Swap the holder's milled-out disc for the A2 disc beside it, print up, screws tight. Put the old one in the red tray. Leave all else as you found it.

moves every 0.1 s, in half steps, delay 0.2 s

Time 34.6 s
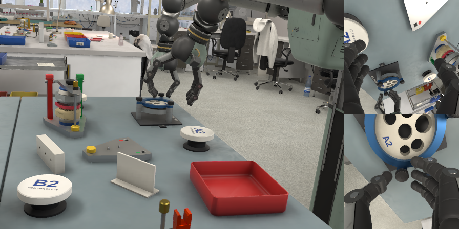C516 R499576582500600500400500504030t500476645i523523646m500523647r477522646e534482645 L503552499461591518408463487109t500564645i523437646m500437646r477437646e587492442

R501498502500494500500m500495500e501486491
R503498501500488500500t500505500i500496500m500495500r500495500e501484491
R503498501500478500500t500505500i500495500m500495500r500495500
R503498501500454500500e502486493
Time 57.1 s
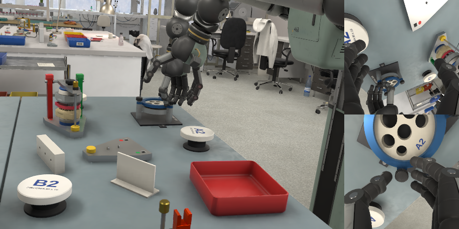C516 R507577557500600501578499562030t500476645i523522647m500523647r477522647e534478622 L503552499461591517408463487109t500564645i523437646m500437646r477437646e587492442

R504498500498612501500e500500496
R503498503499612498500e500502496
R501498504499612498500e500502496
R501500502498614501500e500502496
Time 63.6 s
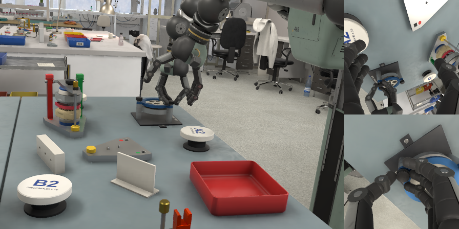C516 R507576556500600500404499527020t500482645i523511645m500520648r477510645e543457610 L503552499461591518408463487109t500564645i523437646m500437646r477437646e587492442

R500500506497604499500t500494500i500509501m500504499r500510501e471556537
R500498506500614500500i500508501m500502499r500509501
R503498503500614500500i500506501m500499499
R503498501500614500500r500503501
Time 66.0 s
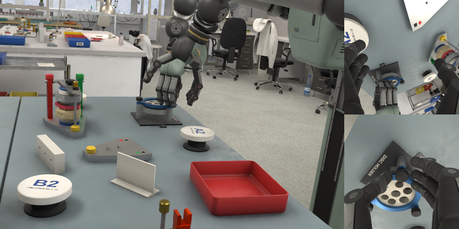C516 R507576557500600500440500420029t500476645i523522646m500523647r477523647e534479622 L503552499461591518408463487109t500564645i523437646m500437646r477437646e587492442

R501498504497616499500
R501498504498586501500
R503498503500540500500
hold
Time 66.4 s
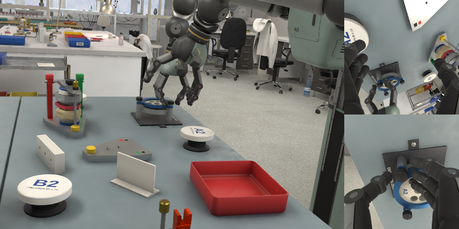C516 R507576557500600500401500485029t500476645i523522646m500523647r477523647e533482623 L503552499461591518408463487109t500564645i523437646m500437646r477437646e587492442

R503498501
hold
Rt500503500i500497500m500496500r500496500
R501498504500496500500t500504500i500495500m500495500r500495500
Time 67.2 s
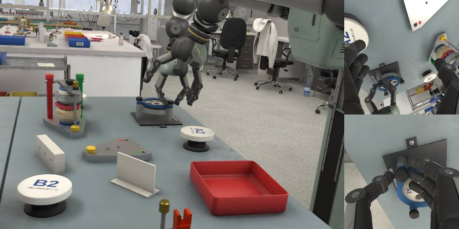C516 R507576557500600501402500482021t500480645i523517646m500518647r477517647e533481623 L503552499461591518408463487109t500564645i523437646m500437646r477437646e587492442

R503500503500416500500t500505498i500498499m500496498r500497499e505480490
R503498501500396500500t500514494i500493497m500491496r500493497
R503498501500386500500t500521490i500490496m500487495r500490496
R503496501501386502500t500518492i500492497r500492497e509468484
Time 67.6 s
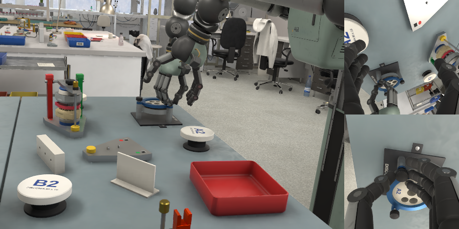C516 R507576557500600500429501430017t500483644i523513645m500517647r477513646e534477621 L503552499461591517408463487109t500564645i523437646m500437646r477437646e587492442

R502496499501384502500m500486496
R501496497500386500500t500515494i500498500m500485495
R503496497500384500500t500513495i500500501r500500501
R503496497500384500500t500511496i500501501m500487496r500501501e514468475
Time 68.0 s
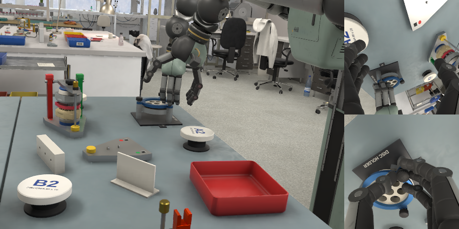C516 R507576557500600501507501400016t500485644i523506643m500518647r477506643e536470619 L503552500461591517408463487109t500564645i523437646m500437646r477437646e587492442

R506496498500384500500t500510496i500502501m500488496r500502501
R506496498501384502500t500509497i500503501m500490497r500502501
R506496498501382502500t500508497i500503501m500492497r500503501
R506496498500384500500t500507497i500503501r500503501
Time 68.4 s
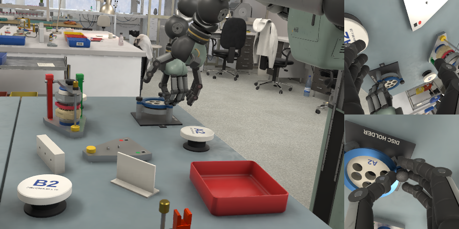C516 R507576557500600501581500441016t500483644i523507644m500517647r477507644e539463615 L503552499461591518408463487109t500564645i523437646m500437646r477437646e587492442

R506498500500384500500t500506498m500492498e505494490
R506498500501382502500i500502501r500502501e499504496
R506498500501384502500e499506496
R504498500500384500500t500508497e500504494
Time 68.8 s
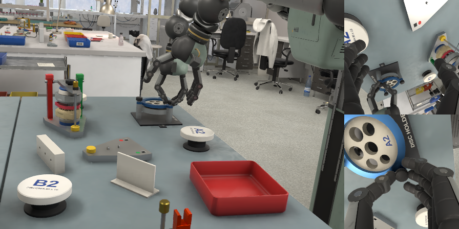C516 R507576557500600501597500524017t500482645i523510645m500517647r477510645e540460613 L503552499461591518408463487109t500564645i523437646m500437646r477437646e587492442

R504498500500384500500m500493498e500502496
R504498500501384502500t500507497e497506499
R504498500501382502500t500506498e499504496
R504498500500384500500i500501500r500501500e502500493
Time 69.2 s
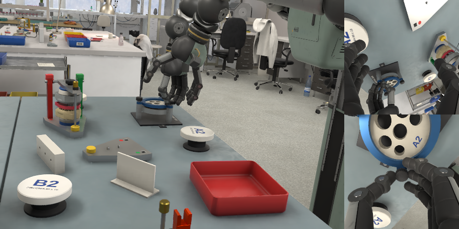C516 R507576557500600501535499594017t500483645i523511645m500517647r477510645e541460613 L503552499461591518408463487109t500564645i523437646m500437646r477437646e587492442

R504498500500384500500e500502496
R504498500501386502500e498506501
R505498502501386502500t500505498e499502498
R503498501500386500500e502498495
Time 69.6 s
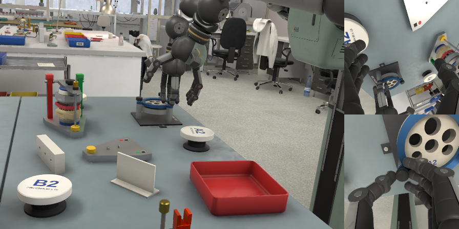C516 R507576557500600501460499592017t500483645i523511645m500518648r477511645e541460613 L503552499461591518408463487109t500564645i523437646m500437646r477437646e587492442

R503498501500386500500
R503496501501382502500
R503498501501412502500t500506498i500499500m500491497r500499500
R503498501500462500500
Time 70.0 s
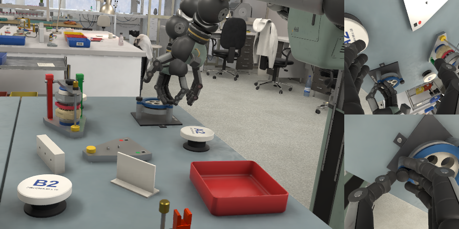C516 R507576557500600501402499521017t500483644i523511645m500518648r477511645e543456610 L503552500461591517408463487109t500564645i523437646m500437646r477437646e587492442

hold
Rm500490497
Rt500505498m500492497
Rt500502499m500496499
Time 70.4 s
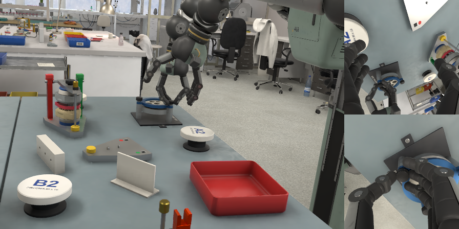C516 R507576557500600501401500512017t500484644i523511645m500518648r477510645e544455608 L503552500461591517408463487109t500564645i523437646m500437646r477437646e587492442

R503498501498504501500t500499500m500500501
R503498501498510501500i500501500m500501500r500501500
R501500502500516500500t500499500i500502500r500502500
R501500502500534500500t500499500m500501499
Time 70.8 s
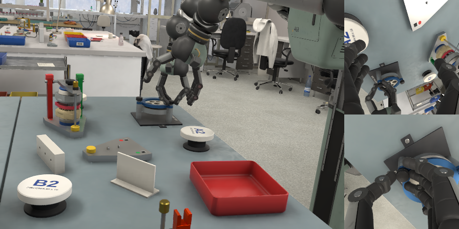C516 R507576557500600500401500516019t500482645i523511645m500519648r477510645e544455609 L503552499461591518408463487109t500564645i523437646m500437646r477437646e587492442

R501500502500560500500t500498500i500503500m500501500r500503500e479534523
R501500504499584498500t500495500i500506500m500505499r500506500e469552536
R500500506499602498500t500494500i500509501m500505499r500509501
R500498506500612500500i500508501m500503499r500508501e481544522
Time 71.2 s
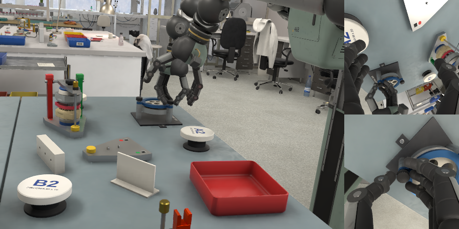C516 R507576556500600500416500555023t500481645i523514645m500521648r477514645e540461614 L503552499461591518408463487109t500564645i523437646m500437646r477437646e587492442

R503498503500616500500m500500499r500506501
R503500501498616501500i500503501m500499500
R503500501498616501500
R501500504500614500500
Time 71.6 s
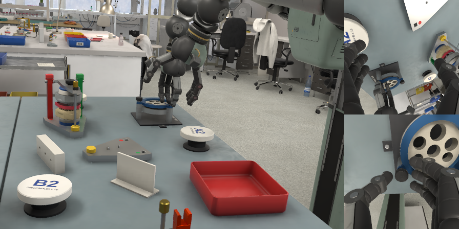C516 R507576557500600500487500599030t500476645i523521646m500524646r477521646e536470619 L503552499461591518408463487109t500564645i523437646m500437646r477437646e587492442

R501498504499616498500r500501500e494524502
R503498501497614499500
R503498501498616501500
R501500504500614500500e497516499
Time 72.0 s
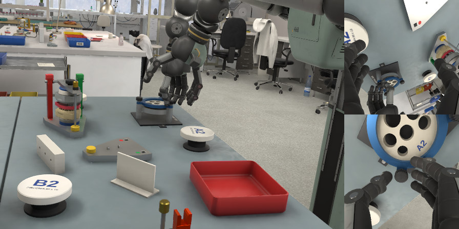C516 R507576557500600500574500567030t500476645i523522647m500523647r477522647e534476621 L503552499461591518408463487109t500564645i523437646m500437646r477437646e587492442

R501500504500616500500e500508494
R503498501498616501500e499506498
R503498501497616499500e500500496
R501498504497616499500e500500496
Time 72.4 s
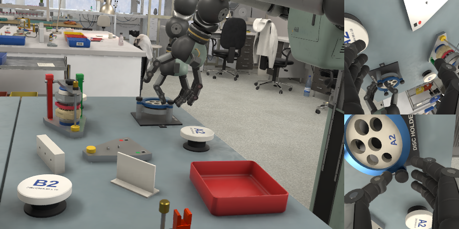C516 R507576557500600501599500487030t500476645i523522647m500523647r477523647e534478622 L503552499461591518408463487109t500564645i523437646m500437646r477437646e587492442

R501498504500616500500e500504496
R503498503499616498500e500502496
R503498501497616499500e499506498
R501498502498614501500e499504498
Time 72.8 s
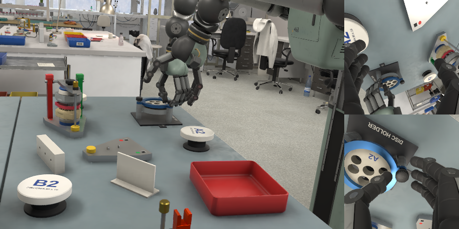C516 R507576557501600501562500422030t500476645i523522647m500523647r477523647e534478621 L503552499461591518408463487109t500564645i523437646m500437646r477437646e587492442

R503500503498614501500e499504498
R503498503498614501500e500500496
R503498503497616499500e500502496
R503498501497614499500e499506498
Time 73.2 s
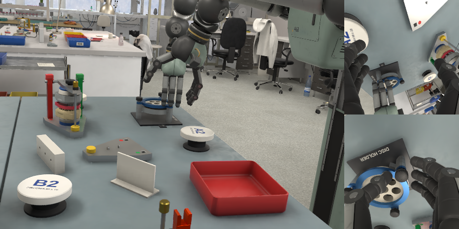C516 R507576557500600501481501402030t500476645i523522647m500523647r477523647e534478622 L503552499461591518408463487109t500564645i523437646m500437646r477437646e587492442

R501498502497616499500e500504494
R501498504500616500500e500506494
R503498503500614500500
R503500503498586501500
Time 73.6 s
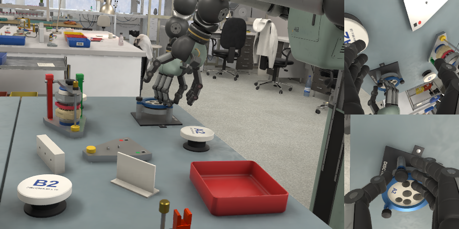C516 R507576557500600501413500450030t500476645i523522647m500523647r477523647e534479622 L503552499461591518408463487109t500564645i523437646m500437646r477437646e587492442

R501500504498538501500
hold
hold
Ri500499500
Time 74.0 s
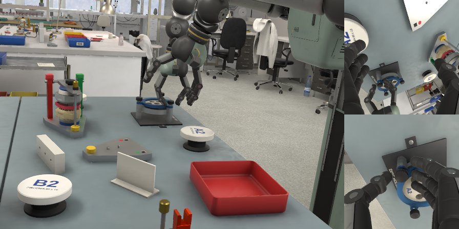C516 R507577557500600500401500487030t500476645i523522647m500523647r477523647e533482623 L503552500461591518408463487109t500564645i523437646m500437646r477437646e587492442

R503496501500498500500t500503500i500495500m500496500r500496500
R503496501500494500500t500504500i500494500m500495500r500495500
R503496503500488500500t500504500i500494500m500495500
R503498503500478500500t500504500i500495500m500495500r500495500
R503498501500454500500t500504500m500495500r500495500e503486490
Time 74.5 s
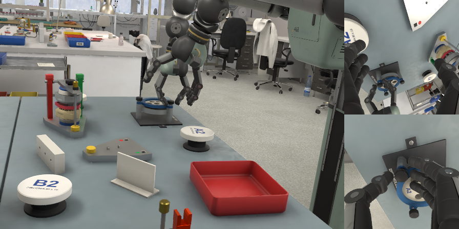C516 R507576557500600500401500483023t500479645i523517647m500519647r477519647e533481623 L503552499461591518408463487109t500564645i523437646m500437646r477437646e587492442

R503498501500430500500t500504500
R503498501500406500500t500503499i500497499m500497499r500499499
R503498501500392500500t500511496i500494498m500493497r500496498e507472484
R503498501501384502500t500517492i500490496m500489496r500493497
